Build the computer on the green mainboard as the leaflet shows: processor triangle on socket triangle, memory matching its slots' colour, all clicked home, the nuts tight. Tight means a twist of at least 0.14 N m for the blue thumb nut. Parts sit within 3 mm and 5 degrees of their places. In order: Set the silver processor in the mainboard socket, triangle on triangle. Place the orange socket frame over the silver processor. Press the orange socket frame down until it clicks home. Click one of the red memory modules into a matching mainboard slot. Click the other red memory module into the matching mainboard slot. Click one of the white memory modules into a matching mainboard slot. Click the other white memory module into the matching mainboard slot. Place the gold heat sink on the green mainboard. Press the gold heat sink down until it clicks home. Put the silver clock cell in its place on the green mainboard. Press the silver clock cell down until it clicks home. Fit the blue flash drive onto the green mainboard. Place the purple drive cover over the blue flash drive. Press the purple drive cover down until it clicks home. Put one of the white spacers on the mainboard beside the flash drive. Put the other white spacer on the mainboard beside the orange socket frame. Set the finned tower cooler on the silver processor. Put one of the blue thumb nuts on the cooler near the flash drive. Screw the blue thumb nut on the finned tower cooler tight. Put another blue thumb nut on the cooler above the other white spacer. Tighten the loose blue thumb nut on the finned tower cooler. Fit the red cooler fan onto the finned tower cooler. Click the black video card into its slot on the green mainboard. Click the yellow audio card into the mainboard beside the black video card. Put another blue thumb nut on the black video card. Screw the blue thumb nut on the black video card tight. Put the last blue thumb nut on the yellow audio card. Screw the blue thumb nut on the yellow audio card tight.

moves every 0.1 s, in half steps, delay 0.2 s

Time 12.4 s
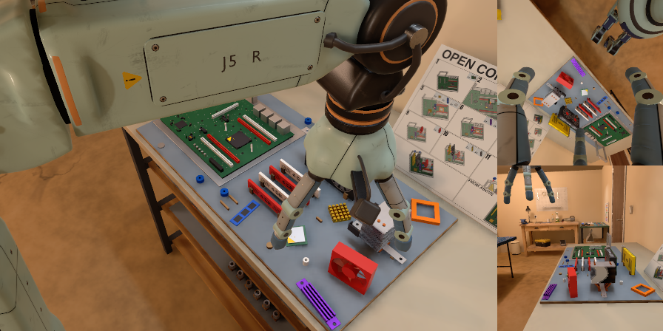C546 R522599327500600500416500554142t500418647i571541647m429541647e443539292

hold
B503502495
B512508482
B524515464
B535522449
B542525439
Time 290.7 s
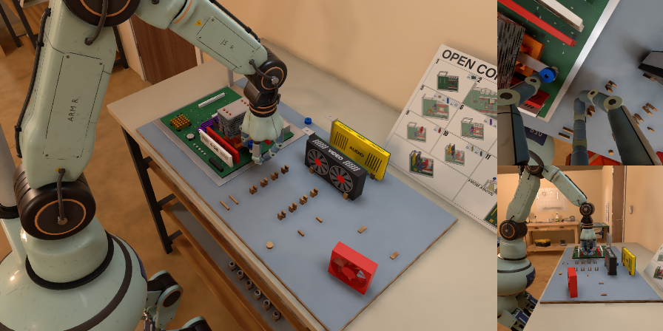C546 R503670426498600503563503422041t500429646i506503645m493503645e447551392

R526500494
R520500486
R512500480
R502500477
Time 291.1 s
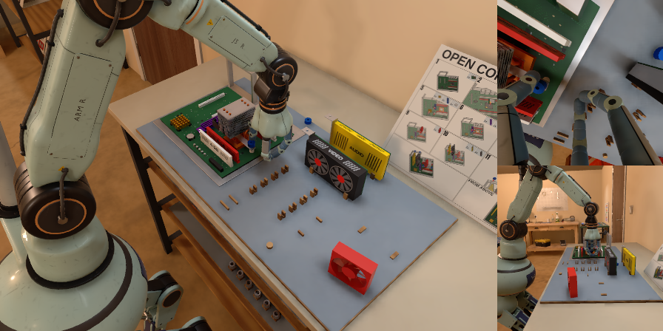C546 R509670426498600503562503421042t500427645i506503645m493503645e450552393

R490500476
R477500478
R469502484
R470502495
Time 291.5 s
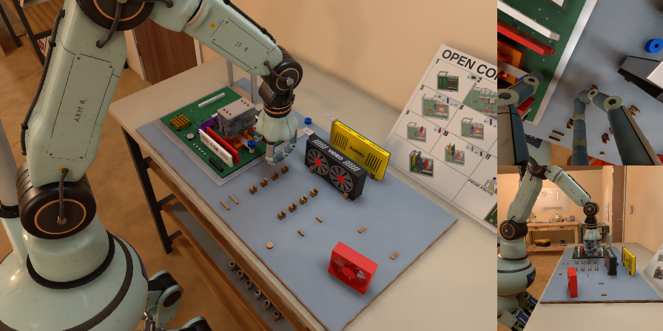C546 R509670423499600503560504420037t500434647i506503645m493503645e449551391

R475500504
R479500511
R488500520
R498500523
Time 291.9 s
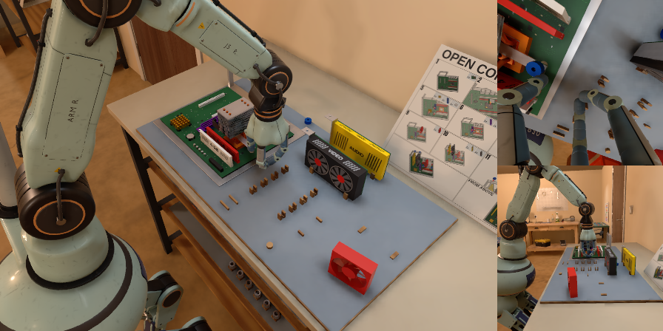C546 R502670422498600503562503421035t500437647i506503645m493503645e446550390

R508500525
R520500521
R528500515
R529500508
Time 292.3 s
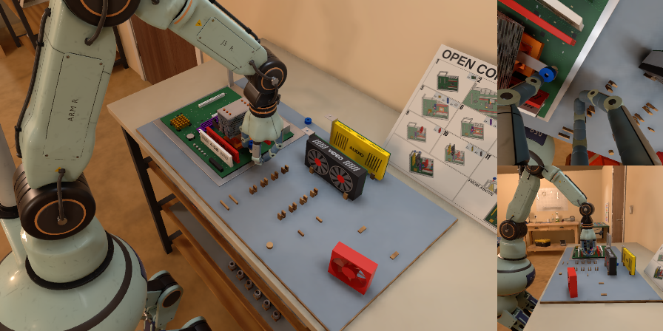C546 R502670426498600503563503422040t500430646i506503645m493503645e447551392

R519500502
R508500498
hold
hold
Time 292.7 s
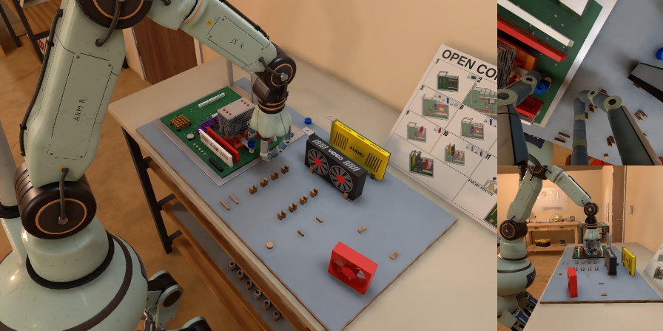C546 R507670428498600503562503422042t500428646i506503645m493503645e449552393

R510500493
R517500485
R512500480
R504500478
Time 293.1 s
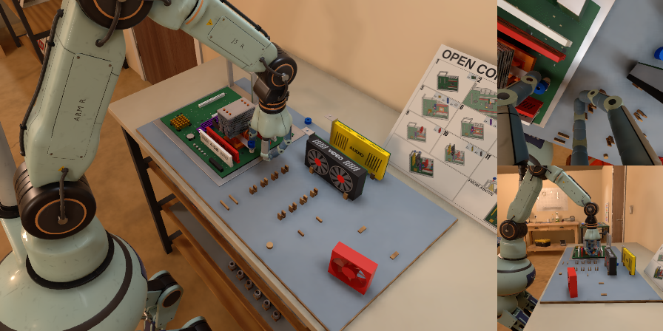C546 R508670427499600503562503421042t500428646i506503645m493503645e450552393

R493500477
R482500478
R470502481
R469502491
